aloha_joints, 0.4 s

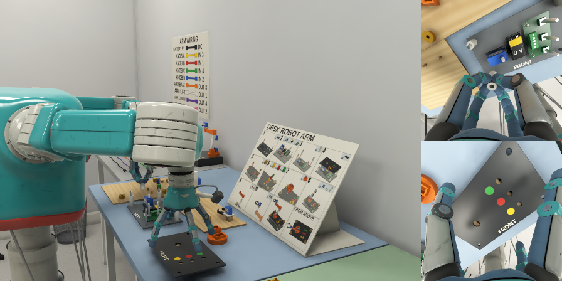R joints 69 83 -76 138 -97 75 71, 320 -301 57, 1 0 -100, -100 1 -1, 126, tips 0 -73 123, 95 0 110, 0 72 124, -96 0 109. L joints 80 37 -69 121 -95 94 29, 336 81 93, 0 1 -100, 35 -94 -1, 7, tips 0 10 122, 9 0 123, 0 -10 123, -11 0 123. Torso joints 377. Base. Camera 5 -1112 450, 42 89 -19, 90 -43 -1
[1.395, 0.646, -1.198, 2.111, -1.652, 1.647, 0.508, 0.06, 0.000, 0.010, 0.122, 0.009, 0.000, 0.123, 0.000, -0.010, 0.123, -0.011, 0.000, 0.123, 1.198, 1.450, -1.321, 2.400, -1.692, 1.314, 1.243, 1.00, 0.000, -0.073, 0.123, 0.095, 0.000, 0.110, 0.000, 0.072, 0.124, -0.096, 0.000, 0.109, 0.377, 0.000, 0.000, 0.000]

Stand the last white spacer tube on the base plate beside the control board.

[1.510, 0.350, -1.214, 1.927, -1.645, 1.660, 0.574, 0.00, 0.000, -0.005, 0.113, -0.016, 0.000, 0.105, 0.000, 0.014, 0.106, 0.013, 0.000, 0.106, 1.198, 1.450, -1.321, 2.401, -1.692, 1.314, 1.243, 1.00, 0.000, -0.073, 0.123, 0.097, 0.000, 0.108, 0.000, 0.073, 0.123, -0.096, 0.000, 0.109, 0.377, 0.000, 0.000, 0.000]
